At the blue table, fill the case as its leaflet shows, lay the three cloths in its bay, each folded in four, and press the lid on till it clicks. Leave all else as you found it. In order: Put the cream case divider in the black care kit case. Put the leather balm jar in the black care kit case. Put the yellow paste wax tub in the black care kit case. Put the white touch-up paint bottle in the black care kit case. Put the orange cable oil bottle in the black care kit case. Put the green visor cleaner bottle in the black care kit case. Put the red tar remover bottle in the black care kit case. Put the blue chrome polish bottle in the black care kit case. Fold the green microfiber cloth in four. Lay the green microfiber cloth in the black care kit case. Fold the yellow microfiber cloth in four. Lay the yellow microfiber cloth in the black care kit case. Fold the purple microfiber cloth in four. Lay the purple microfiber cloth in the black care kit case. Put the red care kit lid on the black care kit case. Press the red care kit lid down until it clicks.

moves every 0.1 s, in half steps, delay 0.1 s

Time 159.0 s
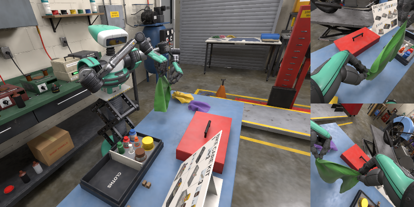C529 R504578471500600500597500476000t516540625i524549625m507549625r490543556l478542551e414575448 L521605506448580470436487576000t514463624i524453625m505450625r490457556l478458551e515570622

R502484510500508500500 L490522491487496524500
R502486510500508500500 L490520489487496524500
R504486511500508500500 L491518488487498524500
R503488509500506500500 L492514490490498519500e502516499
R503490508500506500500 L495510491493498515500e501512502
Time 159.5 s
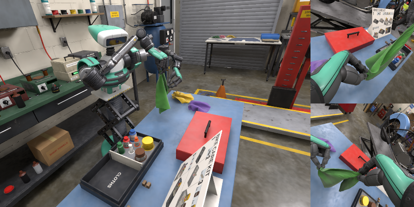C529 R505575473500600500595500469000t516540625i524549625m507548625r490543556l478542551e417572450 L518610503433563460437481576000t514463624i524453625m505450625r490457556l478458551e515578623

R502492506 L493506494493498511500e501510497
L496506495496498508500
R499496503
L497502499
L498500501498500501500
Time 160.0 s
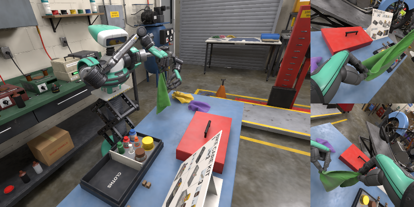C529 R506574475500600500594500467000t516540625i524549625m507548625r490543556l478542551e418570451 L517611501429556457438479575000t514463624i524453625m505450625r490457556l478458551e516580623

hold
L500498500500500500500
L500498500
R499498498 Lm499514492
Lt503479491i498505497m500507495r500501502l501501501
